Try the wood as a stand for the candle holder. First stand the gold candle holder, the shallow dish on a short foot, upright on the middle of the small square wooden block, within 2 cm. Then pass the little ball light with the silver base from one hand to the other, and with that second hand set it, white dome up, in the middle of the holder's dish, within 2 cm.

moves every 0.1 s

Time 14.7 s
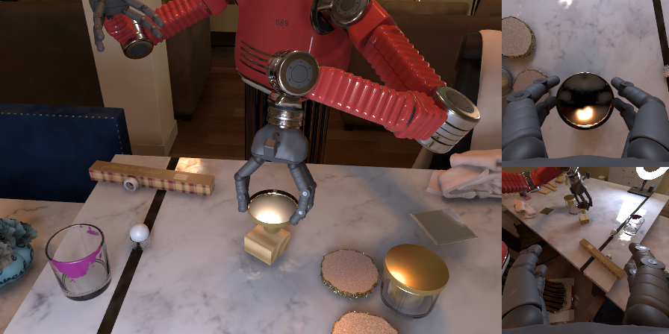C534 R432571500553551432421502439126t518426647i518574647m482574647r482426647e409603593 L512615398488593466406500533077t518546646i518454647m482448646r482552646e594589433

L495509509
L498511505
L501510502
L501508501t500505500i500496500m500541494r500459494
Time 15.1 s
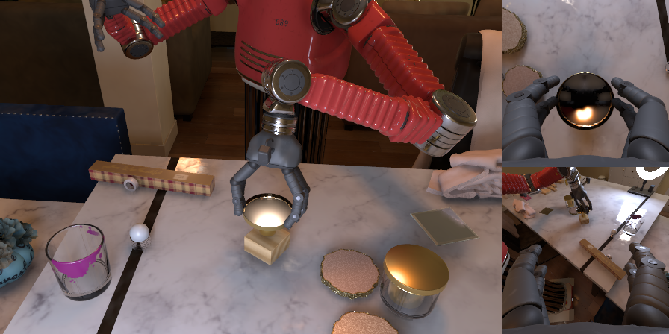C534 R432571501553551432421502439126t518426647i518574647m482574647r482426647e409603593 L511619400488593466406500533077t518546646i518454647m482448646r482552646e594591434

L501503500t500508500i500492500m500538496r500462496
Lt500511500i500489500m500534498r500465498
Lt500511500i500488500m500530501r500470501
Lt500511500i500488500m500525503r500475503
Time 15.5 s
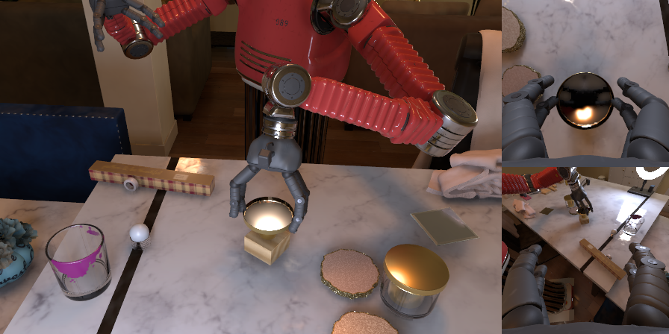C534 R432571500553551432421502439126t518426647i518574647m482574647r482426647e409603593 L511621400488593466406500533098t518557647i518443647m482448647r482552647e595591434

Lt500510500i500489499m500520504r500480504
Lt500507500i500493500m500517504r500483504
Li500496500m500514503r500486503
Lm500511502r500489502
